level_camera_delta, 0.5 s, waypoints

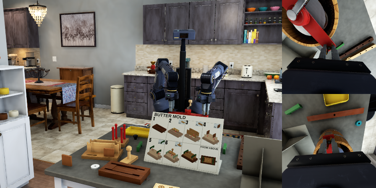R 208 431 1734, 0 100 0, 50 0 87, 16. L 417 431 1641, 0 100 0, 93 0 37, 16. Base. Camera 669, 0 18 98, 100 0 0

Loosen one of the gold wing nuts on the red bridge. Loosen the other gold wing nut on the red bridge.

R500500501500369500485 L500500500500369500484 B500500500
